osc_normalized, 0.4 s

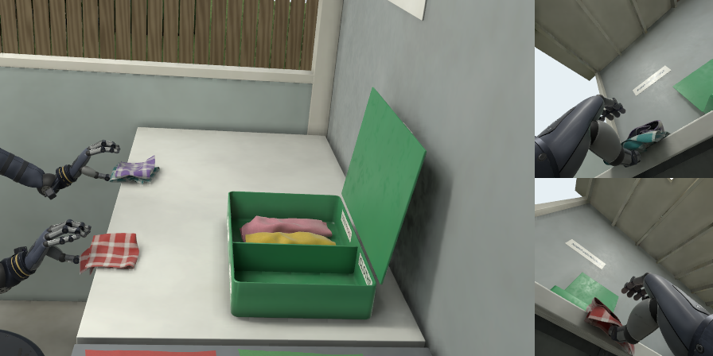R 401 -217 29, 99 -10 -6, 6 0 100, 64, tips 15 7 124, 21 86 126, 4 86 125, -13 87 121, -27 89 109. L 459 266 39, 99 -9 -9, -9 1 -100, 75, tips 15 -2 124, 21 -92 125, 4 -92 125, -13 -93 121, -28 -93 107. Base. Camera 515 -1658 832, 20 90 -39, 98 -19 8

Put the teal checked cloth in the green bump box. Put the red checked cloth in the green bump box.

[-0.008, 0.006, 0.079, 0.001, 0.083, -0.002, -0.33, 0.000, 0.000, 0.000, 0.000, 0.000, 0.000, 0.000, 0.000, 0.000, 0.000, 0.000, 0.000, 0.000, 0.000, 0.000, -0.005, -0.003, 0.059, 0.004, 0.022, 0.000, -0.57, 0.000, 0.000, 0.000, 0.000, 0.000, 0.000, 0.000, 0.000, 0.000, 0.000, 0.000, 0.000, 0.000, 0.000, 0.000, 0.000, 0.000, 0.000]
